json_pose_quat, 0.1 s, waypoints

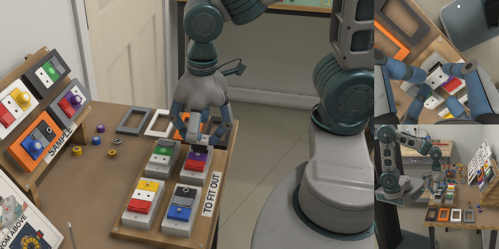R 359 -18 937, 0 0 -100, -30 95 0, 48, tips 0 -33 129, 27 0 159, 0 34 127, -27 0 159. Base. Camera 37 584 1453, 41 -70 -58, -86 -51 0
{"arm": {"position": [0.359, -0.018, 0.937], "rotation": [0.001, 0.154, -0.988, 0.001], "gripper": 0.048, "thumb": [0.000, -0.033, 0.129], "index": [0.027, 0.000, 0.159], "middle": [0.000, 0.034, 0.127], "ring": [-0.027, 0.000, 0.159]}, "base": [0.000, 0.000, 0.000]}

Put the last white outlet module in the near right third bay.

{"arm": {"position": [0.359, -0.018, 0.928], "gripper": 0.047, "index": [0.021, 0.000, 0.157], "middle": [0.000, 0.033, 0.128], "ring": [-0.021, 0.000, 0.157]}}
